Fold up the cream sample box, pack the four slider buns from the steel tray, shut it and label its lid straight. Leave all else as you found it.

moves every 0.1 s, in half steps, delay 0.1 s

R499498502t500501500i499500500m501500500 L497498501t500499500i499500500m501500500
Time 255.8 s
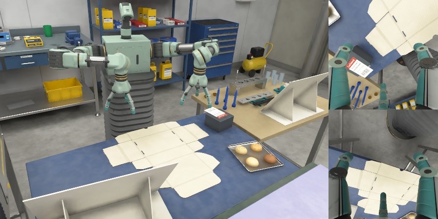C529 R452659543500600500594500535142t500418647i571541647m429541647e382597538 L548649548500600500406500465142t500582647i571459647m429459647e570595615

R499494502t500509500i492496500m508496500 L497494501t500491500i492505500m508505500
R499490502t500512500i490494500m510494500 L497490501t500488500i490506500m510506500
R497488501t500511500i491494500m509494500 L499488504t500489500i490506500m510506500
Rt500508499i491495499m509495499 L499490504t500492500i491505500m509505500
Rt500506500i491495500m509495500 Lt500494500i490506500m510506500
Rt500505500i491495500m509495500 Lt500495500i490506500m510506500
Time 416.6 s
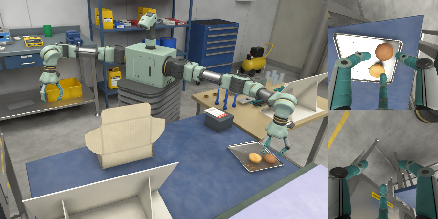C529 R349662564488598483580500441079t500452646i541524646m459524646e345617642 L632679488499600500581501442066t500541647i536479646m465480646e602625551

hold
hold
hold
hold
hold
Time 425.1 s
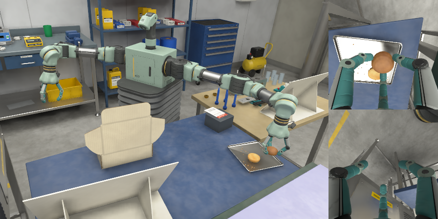C529 R349662564488598483580500441079t500452646i541524646m459524646e345617642 L633679488499600500581501442050t500532647i530483647m472484646e602625551

hold
hold
hold
hold
hold
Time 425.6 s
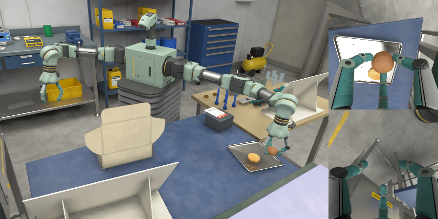C529 R349662564488598483580500441079t500452646i541524646m459524646e345617642 L633680488499600500581501442050t500532647i530483647m472484646e602625551

hold
hold
hold
hold
hold
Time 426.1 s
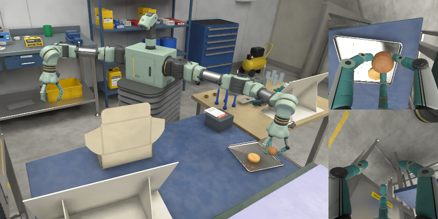C529 R349662564488598483580500441079t500452646i541524646m459524646e345617642 L633679488499600500581501442050t500532647i530483647m472484646e602625551

hold
hold
hold
hold
hold
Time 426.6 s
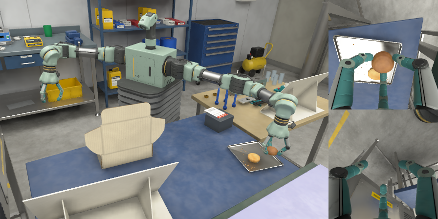C529 R349662564488598483580500441079t500452646i541524646m459524646e345617642 L633679488499600500581501442050t500532647i530483647m472484646e602625551

hold
hold
hold
hold
hold
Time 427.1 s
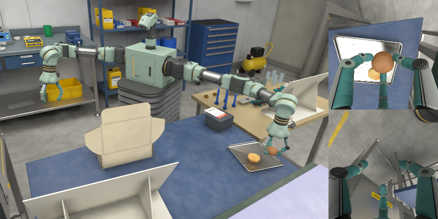C529 R349662564488598483580500441079t500452646i541524646m459524646e345617642 L633680488499600500581501442050t500532647i530483647m472484646e602625551

hold
hold
hold
hold
hold
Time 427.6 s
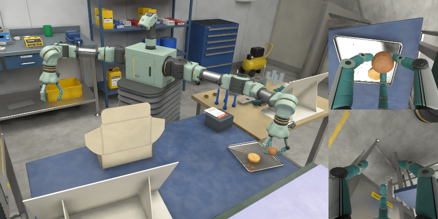C529 R349662564488598483580500441079t500452646i541524646m459524646e345617642 L633680488499600500581501442050t500532647i530483647m472484646e602625551

hold
hold
hold
hold
hold
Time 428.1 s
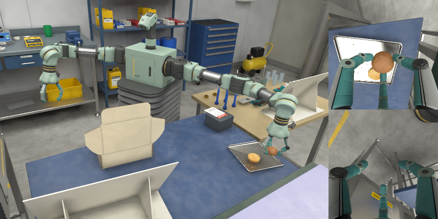C529 R349662564488598483580500441079t500452646i541524646m459524646e345617642 L633680488499600500581501442050t500532647i530483647m472484646e602625551

hold
hold
L492460504
L481426507
L453420510500504500500
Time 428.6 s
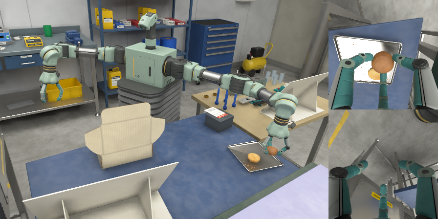C529 R349662564488598483580500441079t500452646i541524646m459524646e345617642 L633677488499600500581501442050t500532647i530483647m472484646e602624551

L421438517500506500500
L392462523500510500500
L373478530500512500500
L362486532502512501500
L358490533501512503500e514506521
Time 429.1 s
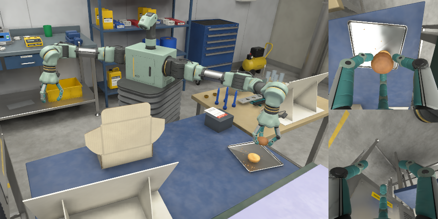C529 R349662564488598483580500441079t500452646i541524646m459524646e345617642 L616667491500600500578500438050t500532647i530483647m472484646e608624561

L358490531501512503500e506506508
L358488531501512503500e499506496
L358488531501512503500e494502486
L358488531501512503500e489500476
L358488531501512503500
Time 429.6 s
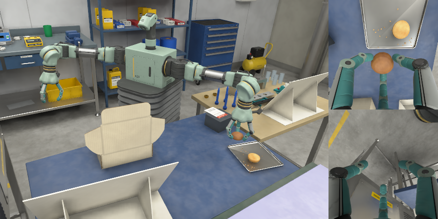C529 R348662564488598483580500441079t500452646i541524646m459524646e345617642 L590666496500600500573500432050t500532647i530483647m472484646e609624562

L358488531501512503500
L358488531501512503500
L359488529501512503500
L359488529501512503500
L359488529502512501500e447490433
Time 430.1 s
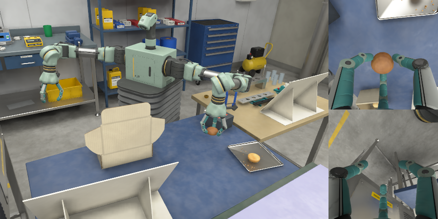C529 R348662564488598483580500441079t500452646i541524646m459524646e345617642 L559664502499600501567501425050t500532647i530483647m472484646e603624552

L361488530502512501500e440484429
L361488530502512501500e433482425
L361488530501512503500e424488422
L360488532501512503500
L360488532501512503500
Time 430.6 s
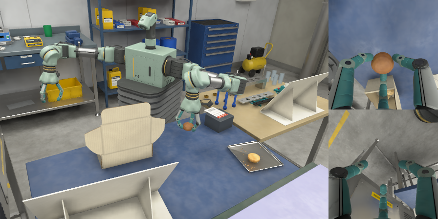C529 R348662564488598483580500441079t500452646i541524646m459524646e345617642 L531662508499600502560502420050t500532647i530483647m472484646e590621537

L359488529501512503500
L361492524501512503500
L362498513499512502500
L362506499499512502500
L362514484500512500500
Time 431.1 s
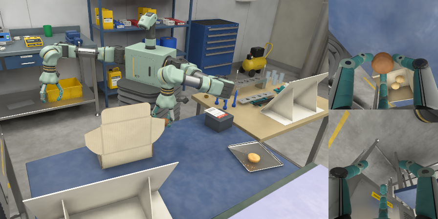C529 R348662564488598483580500441079t500452646i541524646m459524646e345617642 L505661512499600503554503416050t500532647i530483647m472484646e573620525

L363518474502512501500
L365520468501512503500
L366522465499512502500
L368524465499512502500
L384532470499512502500
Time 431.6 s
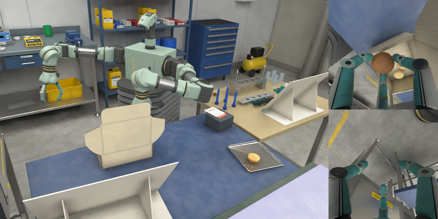C529 R348662564488598483580500441079t500452646i541524646m459524646e345617642 L475665506499600504546504411050t500532647i530483647m472484646e541621515

L405542477
L440560485499506502500
L469576492
L490582497
L500580500
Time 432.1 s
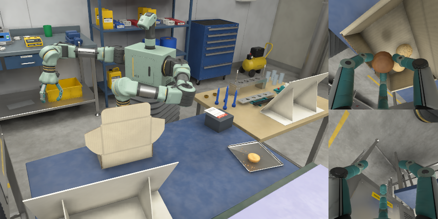C529 R348662564488598483580500441079t500452646i541524646m459524646e345617642 L460676502499600504541504409050t500532647i530483647m472484646e529628514

L502572501
L502562501
L502542501
L501522503
hold
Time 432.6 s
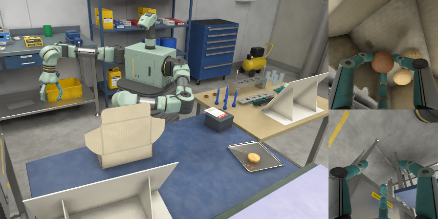C529 R348662564488598483580500441079t500452646i541524646m459524646e345617642 L459689502498600504541504409050t500532647i530483647m472484646e529636514

hold
hold
hold
hold
L504498501
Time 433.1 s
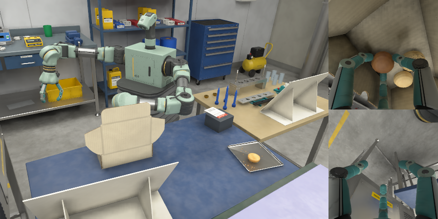C529 R348662564488598483580500441079t500452646i541524646m459524646e345617642 L459690502498600504541504409050t500532647i530483647m472484646e529636514

L504498499
hold
L504498501
hold
hold
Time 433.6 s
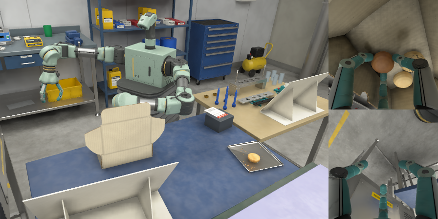C529 R348662564488598483580500441079t500452646i541524646m459524646e345617642 L460690502498600504541504409050t500532647i530483647m472484646e530636514

hold
hold
hold
hold
hold
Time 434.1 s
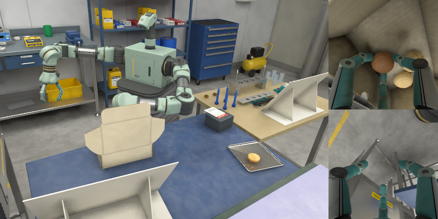C529 R348662564488598483580500441079t500452646i541524646m459524646e345617642 L460690502498600504541504409050t500532647i530483647m472484646e530636514

Lt500506500i504498500m495497500
Lt500509500i506497500m493496500
L502496501m493496500
Lt500504500
hold
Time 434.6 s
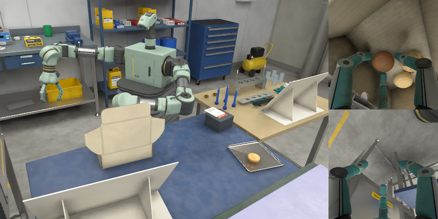C529 R348662564488598483580500441079t500452646i541524646m459524646e345617642 L460690502498600504541504409064t500541647i535480647m466480647e530636514

L502492501
L501480503
L501460503
L503430503
L506404502
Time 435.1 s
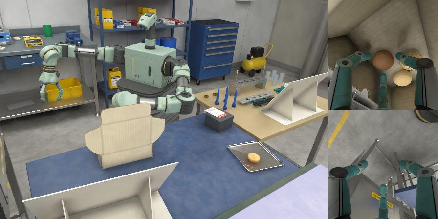C529 R348662564488598483580500441079t500452646i541524646m459524646e345617642 L460688502498600504541504409066t500541647i535480647m465480646e530635514

L517394505500498500500
L536400511500494500500
L574430523500488500500
L611460533498482499500
L639486539501478498500
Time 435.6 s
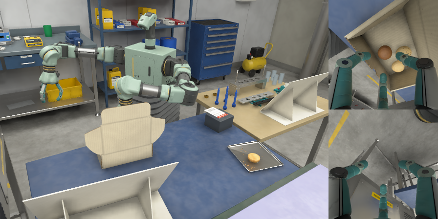C529 R348662564488598483580500441079t500452646i541524646m459524646e345617642 L464670503498600503544504410066t500541647i535480647m465480646e534623514

L650494543501476498500
L653498541501476498500
L654498537501474498500
L652500522501474498500
L653500506501474498500
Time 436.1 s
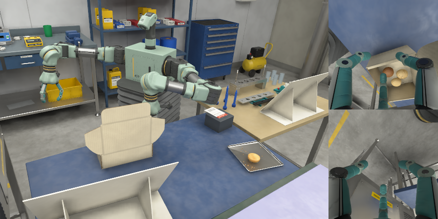C529 R348662564488598483580500441079t500452646i541524646m459524646e345617642 L496668511498600502559503420066t500541647i535480647m465480646e568624523

L653500487501476498500
L654500477501476498500
L654500469499476497500
L655498467499474497500
L655498467499474497500
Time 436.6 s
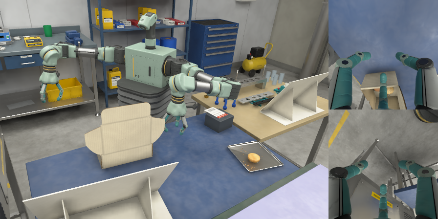C529 R348662564488598483580500441079t500452646i541524646m459524646e345617642 L527669507498600502572503431066t500541647i535480647m465480646e591624539

L655498467498474499500
L653500466498476499500
L653500466499476497500
L653500466499476497500
L655498467499474497500
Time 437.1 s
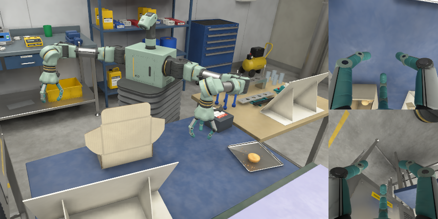C529 R348662564488598483580500441079t500452646i541524646m459524646e345617642 L557669500498600501583502445066t500541647i535480647m465480646e604624553

L654498469499474497500
L654498469499474497500
L652498468499474497500
L652500468499474497500
L651500467499476497500
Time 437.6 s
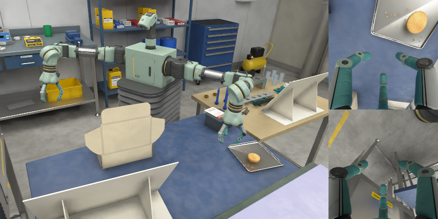C529 R349662564488598483580500441079t500452646i541524646m459524646e345617642 L588669493499600501592502460066t500541647i535480647m465480646e607624559

L642506469499478497500
L610528478499482497500
L571550487499488497500
L535546494
hold
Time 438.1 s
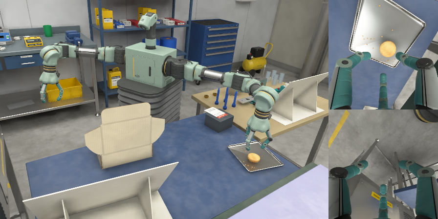C529 R349662563488598483580500441079t500452646i541524646m459524646e345617642 L612675487499600501596501473066t500541647i535480647m465480646e606624557

hold
hold
hold
hold
hold
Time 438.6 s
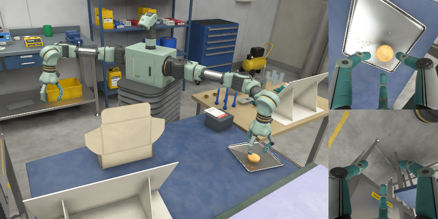C529 R348662564488598483580500441079t500452646i541524646m459524646e345617642 L613677487500600500596500473066t500541647i535480647m465480646e606624557

hold
L497496503
hold
hold
hold
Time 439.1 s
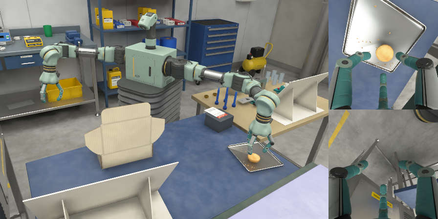C529 R349662564488598483580500441079t500452646i541524646m459524646e345617642 L613677487500600500596500473066t500541647i535480647m465480646e606624557

hold
hold
hold
hold
hold
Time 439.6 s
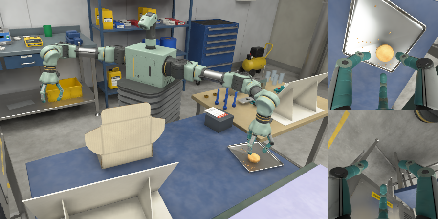C529 R349662564488598483580500441079t500452646i541524646m459524646e345617642 L613677487500600500596500473066t500541647i535480647m465480646e606624557

hold
hold
hold
hold
hold
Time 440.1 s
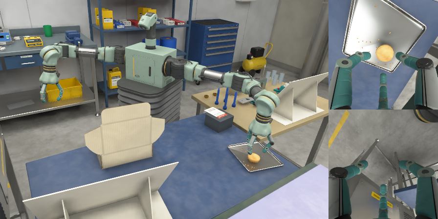C529 R349662564488598483580500441079t500452646i541524646m459524646e345617642 L613677487500600500596500473066t500541647i535480647m465480646e606624557

hold
hold
hold
hold
hold
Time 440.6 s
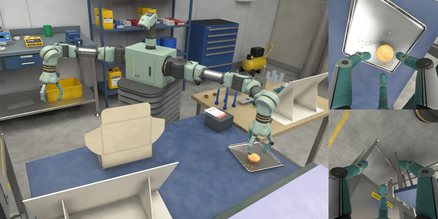C529 R349662564488598483580500441079t500452646i541524646m459524646e345617642 L613677487500600500596500473066t500541647i535480647m465480646e606624557

hold
hold
hold
hold
hold
